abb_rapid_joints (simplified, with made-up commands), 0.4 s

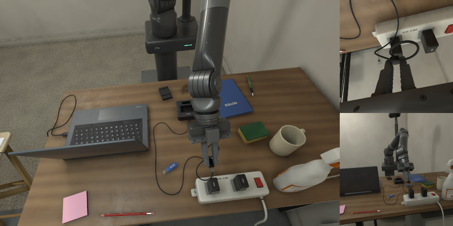R joints -28 55 -39 78 67 26 136, 874 71 133, 63 3 -77, -6 100 -1, 14. Camera 1048 -45 632, -59 2 -81, 10 99 -4
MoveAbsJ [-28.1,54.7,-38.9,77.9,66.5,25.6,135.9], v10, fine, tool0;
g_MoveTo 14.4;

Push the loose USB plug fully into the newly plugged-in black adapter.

MoveAbsJ [-28.5,55.4,-39.6,77.5,67.0,24.5,138.2], v20, fine, tool0;
g_MoveTo 0.3;
